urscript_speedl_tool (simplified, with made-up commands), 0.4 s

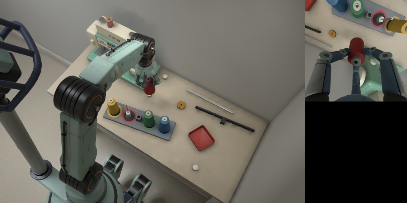R -48 1014 620, 5 100 1, -84 4 55, 35, tips 0 -25 146, 23 14 146, -22 13 146. Base. Camera 1230, -3 89 46, 100 3 0

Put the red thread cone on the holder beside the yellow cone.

speedl(in_tool([0.199, 0.069, -0.083, 0.02, -0.01, 0.61]), a=5)
rq_move(219)
set_thumb([0.000, 0.000, 0.000])
set_index([0.000, 0.000, 0.000])
set_middle([0.000, 0.000, 0.000])
set_base([0.000, 0.000, 0.000])
